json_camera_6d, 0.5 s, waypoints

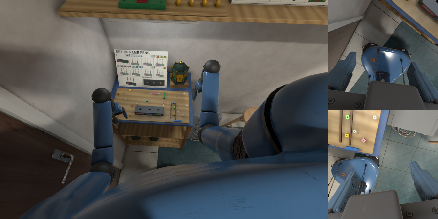R 227 -88 860, 0 50 87, 94 -31 18, 94. L -273 54 805, 0 50 87, 94 -31 18, 94. Base. Camera 975, 0 -50 -87
{"right": {"position": [0.227, -0.088, 0.860], "rotation": [-0.354, -0.810, 0.467, 0.935, -0.307, 0.176], "gripper": 0.094}, "left": {"position": [-0.273, 0.054, 0.805], "rotation": [-0.354, -0.811, 0.467, 0.935, -0.307, 0.177], "gripper": 0.094}, "base": [0.000, 0.000, 0.000]}

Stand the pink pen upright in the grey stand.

{"right": {"position": [0.227, -0.089, 0.861], "rotation": [-0.354, -0.810, 0.467, 0.935, -0.307, 0.176], "gripper": 0.094}, "left": {"position": [-0.273, 0.053, 0.807], "rotation": [-0.354, -0.811, 0.467, 0.935, -0.307, 0.177], "gripper": 0.094}, "base": [0.045, 0.000, -0.111]}
